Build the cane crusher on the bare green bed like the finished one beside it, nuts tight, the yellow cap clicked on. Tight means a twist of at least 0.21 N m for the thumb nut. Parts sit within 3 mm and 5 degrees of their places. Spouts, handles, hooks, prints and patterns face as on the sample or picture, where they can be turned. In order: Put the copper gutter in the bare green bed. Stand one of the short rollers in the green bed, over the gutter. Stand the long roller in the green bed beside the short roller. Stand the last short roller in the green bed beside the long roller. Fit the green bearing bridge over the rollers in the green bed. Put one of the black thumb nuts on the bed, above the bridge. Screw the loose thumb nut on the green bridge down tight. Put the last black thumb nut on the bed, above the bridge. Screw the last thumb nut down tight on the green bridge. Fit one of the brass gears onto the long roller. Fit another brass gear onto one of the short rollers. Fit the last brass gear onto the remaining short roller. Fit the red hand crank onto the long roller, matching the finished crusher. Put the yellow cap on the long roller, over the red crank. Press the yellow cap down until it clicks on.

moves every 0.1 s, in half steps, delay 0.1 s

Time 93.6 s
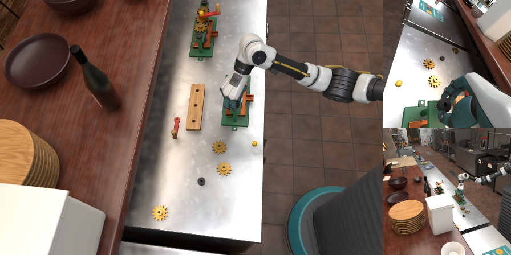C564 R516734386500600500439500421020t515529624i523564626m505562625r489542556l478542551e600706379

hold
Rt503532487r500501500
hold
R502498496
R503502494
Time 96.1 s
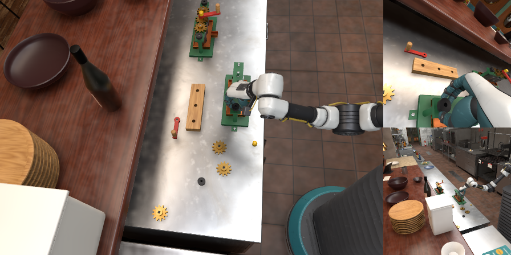C564 R516737385500600499431500573020t513528624i523564625m505562625r490543556l478542551e603724353

R500496498502564500500t501509498i499495499m500496499
Rt501499500i500501500m500501500
Rt501497500i500504500m500503500
R502496498500500498500t502496500i500506500m500505500
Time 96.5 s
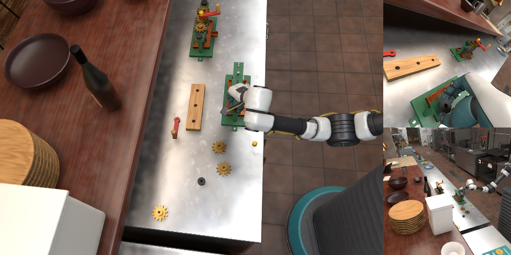C564 R516737385499600500462500593024t512526624i523564626m505564625r490543556l478542551e598722348

Rt503486500i500516500m500517500r500498503l501498503
Rt503478499i500520500m500521500r500499503l501497504
Rt502485500i500515500m501516500r500498506l500499504
Rt500494500r500500504l500499502
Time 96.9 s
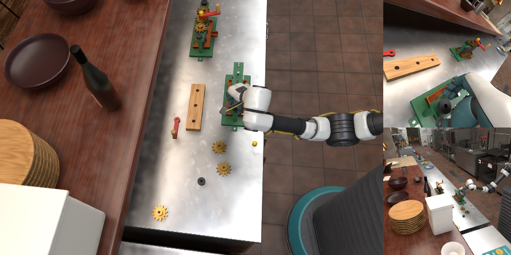C564 R516737385500600500462500593059t515509624i523583626m505582625r490542559l478540554e598721347

Rr500500503l500500502
R504498500500494500500r500500502
R502498500500462500500t500501500r500500502l501500502
R502496500500426500500r500500502
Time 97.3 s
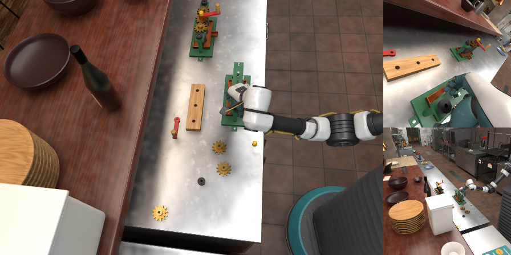C564 R516738385500600500454500589065t515507624i523586626m506586625r490541563l478540557e599723349

R504494500500404500500r500500502l501500502
R504496498500398500500l500500502
R502496498500398502500r500499501
R500496496498402502500r500499501
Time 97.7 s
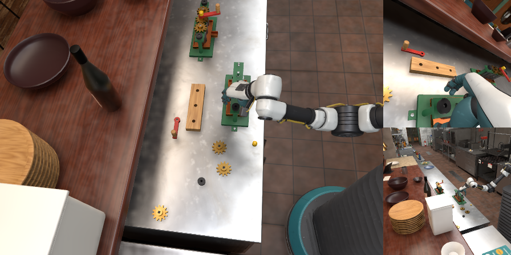C564 R516738385501600501413500549065t515507624i523586626m506586625r490541565l478540559e609725363

R494494497498434500500
R488494499
R480494498
R480496498
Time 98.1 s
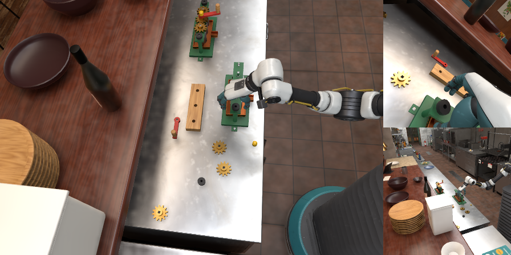C564 R514737386501600500401501513065t515507624i523586626m506586625r490540566l478540559e609722369

R480496500
R484496502
R490496501
R496496498
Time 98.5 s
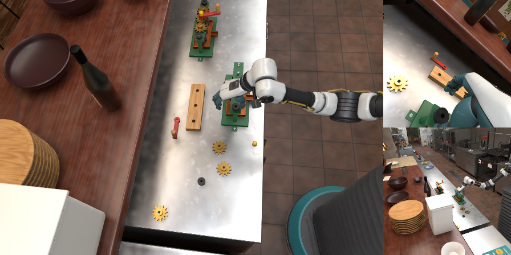C564 R510737386501600500401501514068t515504624i523586626m506586625r490540566l478540559e605720367

Rt500505500
Rt500506500
Rt500507501
R497496492t500508501
R492496485t500509501
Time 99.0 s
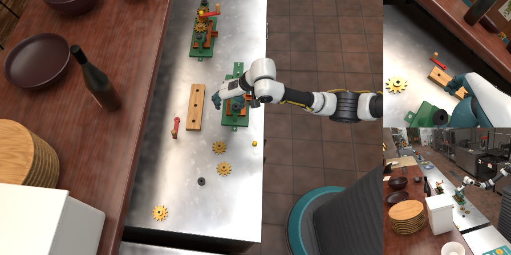C564 R510737386501600500401501514069t515503624i523586626m506586625r490540566l478540559e605720367

R484496480t501510500
R476496482t502512500
R471496491500500502500t502514500
R470496503t500515500
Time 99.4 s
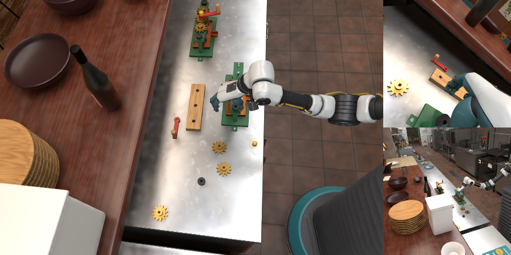C564 R507737383501600500401501514070t517502624i523586626m506586625r490540566l478540559e602719363

R476496517t497515500
R485498526
R499498528t494503500
R511494525t498495500
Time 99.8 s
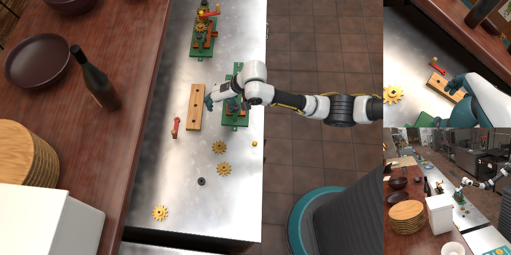C564 R502738386501600500401501514054t516517624i523586626m506586625r490540566l478540559e599716364

R518494518t498492500
R525496509t499490500
R530498501t499488500
R531500491t500486500
